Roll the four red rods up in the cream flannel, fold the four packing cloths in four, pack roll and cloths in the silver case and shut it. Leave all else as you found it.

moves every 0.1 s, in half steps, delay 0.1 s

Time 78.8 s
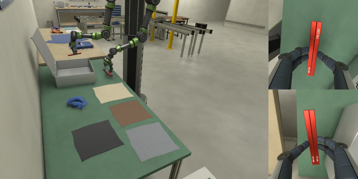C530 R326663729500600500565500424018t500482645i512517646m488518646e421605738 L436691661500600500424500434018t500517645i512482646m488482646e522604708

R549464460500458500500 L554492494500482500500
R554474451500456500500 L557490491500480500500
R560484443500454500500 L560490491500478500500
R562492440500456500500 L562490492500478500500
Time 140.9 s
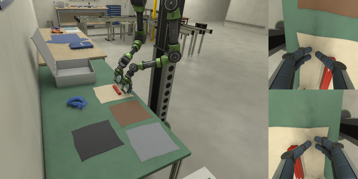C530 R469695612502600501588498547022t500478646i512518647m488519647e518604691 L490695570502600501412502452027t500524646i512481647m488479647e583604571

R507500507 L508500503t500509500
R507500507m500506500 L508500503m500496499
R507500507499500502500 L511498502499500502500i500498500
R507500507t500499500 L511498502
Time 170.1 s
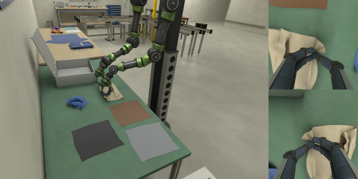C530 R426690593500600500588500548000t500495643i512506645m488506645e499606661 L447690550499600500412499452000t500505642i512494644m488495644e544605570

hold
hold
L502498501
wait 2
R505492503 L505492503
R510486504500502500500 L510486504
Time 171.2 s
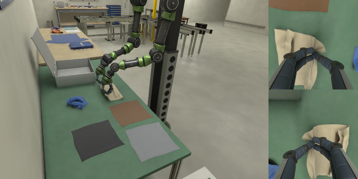C530 R430685595500600500588500547000t500495643i512506645m488506645e503606664 L450685551499600500412499453000t500505642i512494644m488495644e549606571

R534456517 L534456514499502497500
R536460518 L534460517
R538464519 L536466518
R539468520 L538468519500500500500
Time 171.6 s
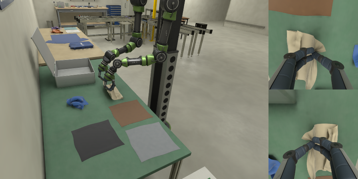C530 R435678598500600500588500547000t500495643i512506645m488506645e508607670 L456678553500600500411500454000t500505642i512494644m488495644e556606572

R543470522 L541470521
R544472523499502502500 L544472523499500502500
R546476524 L546476524498500503500
R548478525500500504500 L548478525
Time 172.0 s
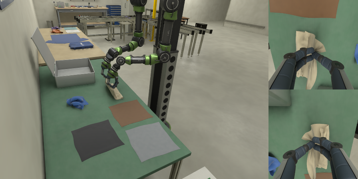C530 R442673601499600499589501546000t500495643i512506645m488506645e513606676 L462673557499600499411498454000t500505642i512494644m488495644e564606573

R546482524 L548484525498500503500
R544488523498500503500 L546488524
R543496522498500503500 L544494523500500504500
R542502524498500503500 L541500521500500504500
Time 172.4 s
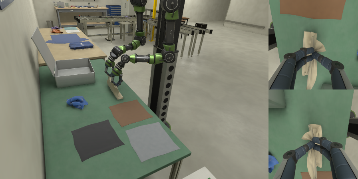C530 R449671605497600499589503546000t500495643i512506645m488506645e518605683 L470671561497600498411496454000t500505642i512494644m488495644e573606574

R541508521498500503500 L541508521497500505500
R540514523497500505500 L538514522497500505500
R539518520497500505500 L538520522497500505500
R538522519497500505500 L538524519497500505500
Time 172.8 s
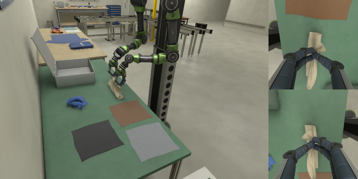C530 R456673609494600497588507546000t500495643i512506645m488506645e521603690 L476673564494600497412493454000t500505642i512494644m488495644e580605573

R533526519497500505500 L534526517498500506500
R532528518497500505500 L533528516498500506500
R530534516496500507500 L530532516497500508500
R528540515496500507500 L530540516496500507500
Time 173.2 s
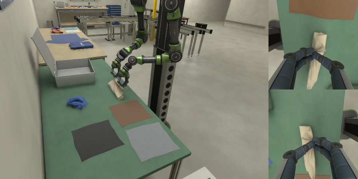C530 R461678612491599495588510546000t500495643i512506645m488506645e522602696 L481678567490599495412489454000t500505642i512494644m488495644e586603571

R528548515496500510500 L528546515495500508500
R525548513495500508500 L525550513495500508500
R521544511496500507500 L520544510497502508500
R516536508497500505500 L514536509498502506500
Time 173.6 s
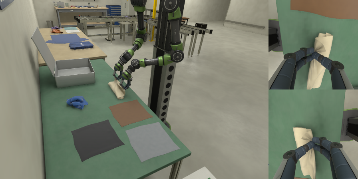C530 R465685614486599493588515546000t500495643i512506645m488506645e521601699 L485685569486599492412484454000t500505642i512494644m488495644e588602569

L510522506
R505510503 L505510503499500502500
hold
hold
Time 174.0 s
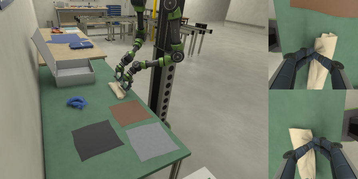C530 R466688614485599492587517546000t500495643i512506645m488506645e520601700 L486688570484598492413482455000t500505642i512494644m488495644e588602568

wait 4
R498500499 L498500499
hold
hold
hold
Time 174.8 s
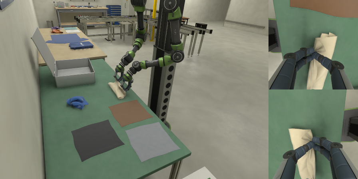C530 R466688614485599492587517545000t500495643i512506645m488506645e520601699 L486688570484598492413482455000t500505642i512494644m488495644e588602568

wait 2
R503500502 L504500500
R505502503 L506502502
R510506506 L511506505
R514510509 L515510507
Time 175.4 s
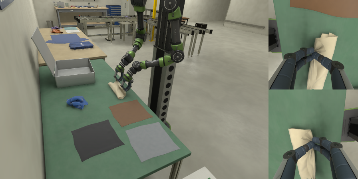C530 R466689615485599492587517546000t500495643i512506645m488506645e520601700 L487689570484598492413482455000t500505642i512494644m488495644e588602568

R520514510 L519514507
R520516513 L521516508t500495498
R522516514 L522516509
R522516514 L522516509
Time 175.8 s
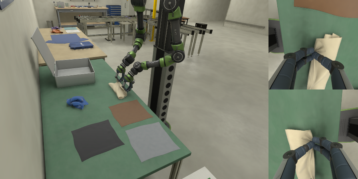C530 R470691617485599492587517545000t500495643i512506645m488506645e519600702 L490691572484598492413482455000t500505642i512494644m488495644e589602566

R520516513 L521516508
R519514512 L518514509
R515510510 L515512507t500494498
R512508507t500505498m500495498 L511508505
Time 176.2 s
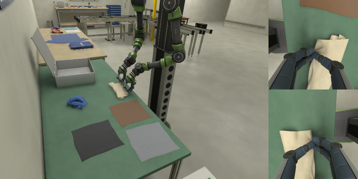C530 R473694619485599492587517545000t500497642i512505644m488504644e517600704 L493694573484598492413482455000t500504642i512494644m488495644e590601565

hold
Rt500505498 L503502502i500505499m500505499
Rt500496503i500502502m500501502
Rt500498503i500500502m500500502 L502500501t500502503i500500502m500500502
Rt500499503i500499502m500499502 Li500501502m500501502
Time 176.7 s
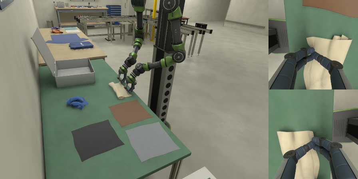C530 R473694619485599492587517545000t500495644i512506646m488505646e517600704 L494694573484598492413482455000t500504643i512495645m488495645e590601564

Rt500502502i500497501m500496501 Lt500501501i500500501m500501500
Rt500503501i500496500m500495500 Lt500494497i500506497m500506497
R501496498t500490500i500509500m500509500 L501496498t500497498i500503498m500503498
R499492497t500481499i500516499m500519499 L501492498t500509501i500491501m500491501
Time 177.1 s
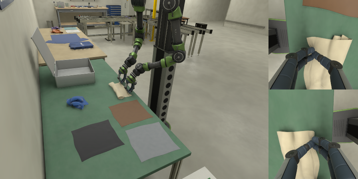C530 R473694619485599492587517545000t500494646i512505647m488505648e517600704 L494694573484598492413482455000t500504644i512496645m488496645e590601564

R499484494t500476499i500522499m500525499 L502486494501500498500t500523502i500477501m500477501
R497476493501500498500t500472500i500526500m500525500 L503478492500500496500t500523502i500479501m500479501
R495472490502500497500t500472500i500530500m500529500 L505474489502498494500t500520500i500480500m500480500
R493474489t500477500i500525500m500524500 L503472488t500511500i500489500
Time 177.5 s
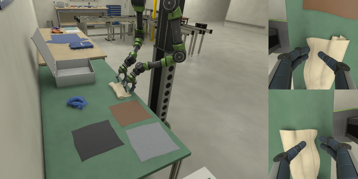C530 R473691618486599492588516546053t500463646i512533647m488533647e517600704 L494691572486599492412484455034t500527646i512475647m488476647e592601565

R492478486502500497500i500517500 L502474482503500495500
R492484483503500495500 L499478478503500495500t500502500
R492490479 L495480471503500495500
R491492473502500494500 L492482464503498495500
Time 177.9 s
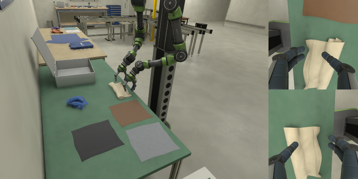C530 R472688615488599494588513546082t500449646i512549647m488549647e518600702 L494687569489599494412488454046t500532645i512469647m488469646e594600568

R490494468502502494500 L486482455504498493500
R488494462502502494500 L483482449503498492500
R489494458503502495500 L479482444503500492500
R489494453504502493500 L476484440503500492500
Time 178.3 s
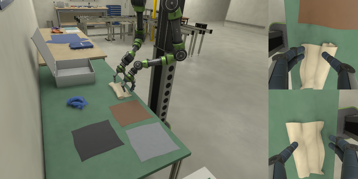C530 R470687609492600495589510545083t500449646i512550647m488549647e517602696 L491685561493600496412492453046t500532645i512469647m488469646e592601574

R489496450504502493500 L476486440504500493500
R489496450504502493500 L475486442504498493500
R488496448503502495500 L476488447504498493500
R490496449503502495500 L479490454502500494500
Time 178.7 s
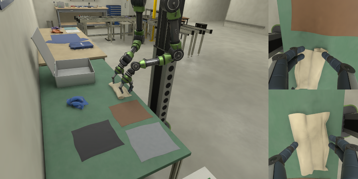C530 R468687601495600498590505544083t500449646i512550647m488549647e514605687 L487682551497600499412497452046t500532645i512469647m488469646e585603579

R490496449502502494500 L485492464502500494500
R491496454502504494500 L488494474
R492496457 L495496482
R494496461502502497500
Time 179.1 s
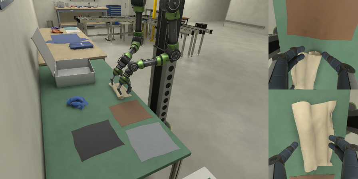C530 R466686593498600499590502543083t500449646i512550647m488549647e511606679 L485682546500600500412500452046t500532645i512469647m488469646e581604579

R495498464 L499498497
R496498469501502498500
R497500475
R500504481
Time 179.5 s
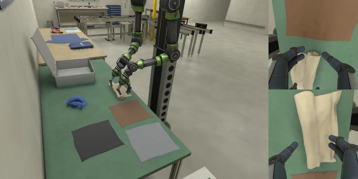C530 R465686587500600500591500542083t500449646i512550647m488549647e509606673 L485681545500600500412500452046t500532645i512469647m488469646e580604579

R501508484500502500500
R502514489
R502518494
R502520497
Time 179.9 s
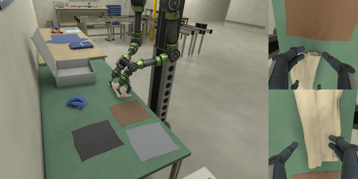C530 R465688585500600500591500541083t500449646i512550647m488549647e508607670 L485681545500600500412500452046t500532645i512469647m488469646e580604579

R501524498
R502528501
R502530501
R502530501
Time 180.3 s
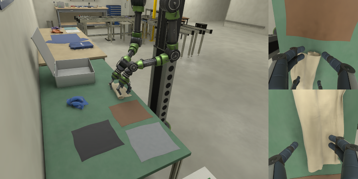C530 R465693585500600500591500541083t500449646i512550647m488549647e507607669 L485681545500600500412500452046t500532645i512469647m488469646e580604579

R502526501
R502520501
R502514501
hold
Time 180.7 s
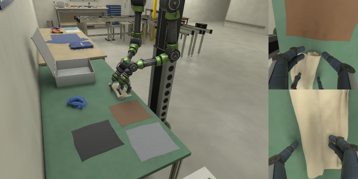C530 R465697584500600500591500541083t500449646i512550647m488549647e507607667 L485681545500600500412500452046t500532645i512469647m488469646e580604579

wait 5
L503498502
R502498504
hold
hold
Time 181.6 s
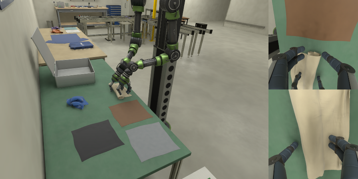C530 R465697585500600500591500541083t500449646i512550647m488549647e507607667 L485681546500600500412500452046t500532645i512469647m488469646e580604579

hold
hold
R502500501501500498500
R502502501502500497500t500504500i500496500m500497500
Rm500496500
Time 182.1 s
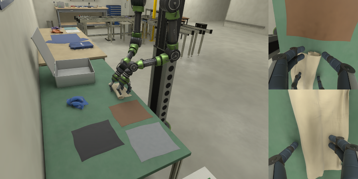C530 R466697585500600500591500541082t500450646i512549647m488549647e507606667 L485681546500600500412500452046t500532645i512469647m488469646e580604579

Rt500505500i500496500m500496500
Rt500505500i500495500m500496500
Rt500505500m500495500
Rt500505500i500495500
